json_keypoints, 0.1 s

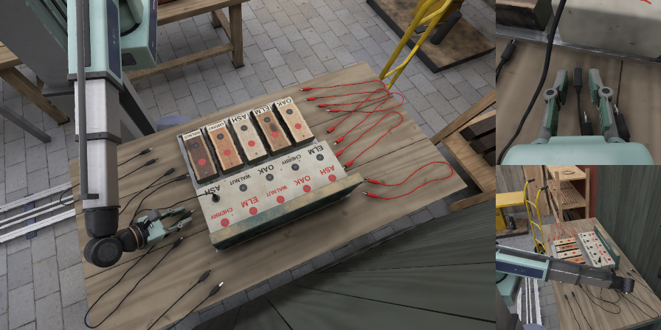R 194 -610 839, 71 41 -57, 50 -87 0, 30. Base. Camera 373 -808 1606, 5 41 -91, 99 -13 -1
{"arm": {"points": [108.7, -659.1, 908.0, 181.6, -588.7, 839.0, 206.4, -631.9, 839.1]}, "base": [0.0, 0.0, 0.000]}

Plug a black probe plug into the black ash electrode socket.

{"arm": {"points": [108.4, -659.0, 907.6, 188.7, -601.7, 838.6, 198.7, -619.0, 838.7]}}
